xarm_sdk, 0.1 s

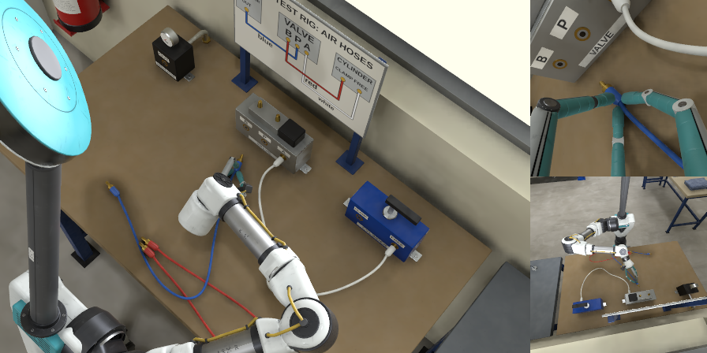R 664 12 14, 69 29 -66, -61 -25 -75, 10, tips 0 -12 200, 10 5 200, -10 5 200. Base. Camera 82 -546 1556, 36 28 -89, 66 -75 3
arm.set_servo_cartesian([663.7, 11.8, 14.2, -131.1, 0.1, -67.3])
arm.set_gripper_position(48)
arm.move_thumb(0.0, -12.1, 200.3)
arm.move_index(10.0, 5.1, 199.9)
arm.move_middle(-9.6, 4.9, 199.9)
base.move(0.0, 0.0, 0.0)

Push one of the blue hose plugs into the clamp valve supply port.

arm.set_servo_cartesian([663.7, 11.5, 7.2, -131.3, 0.1, -67.3])
arm.set_gripper_position(0)
arm.move_thumb(0.0, -11.7, 198.8)
arm.move_index(10.4, 6.9, 199.6)
arm.move_middle(-5.2, 3.6, 199.6)
base.move(0.1, 0.1, 0.0)
